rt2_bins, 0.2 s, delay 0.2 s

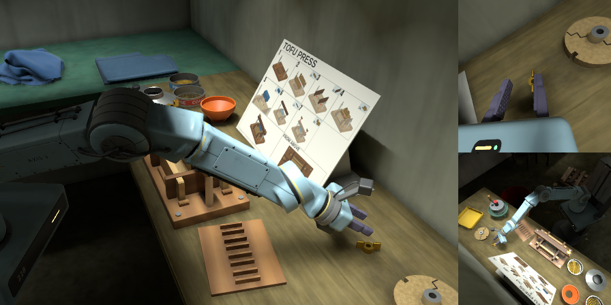R 886 25 72, 85 2 -53, 3 -100 0, 38. Camera 644 -637 669, -4 84 -54, 100 5 0

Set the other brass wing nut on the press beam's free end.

0 130 127 132 128 133 131 120
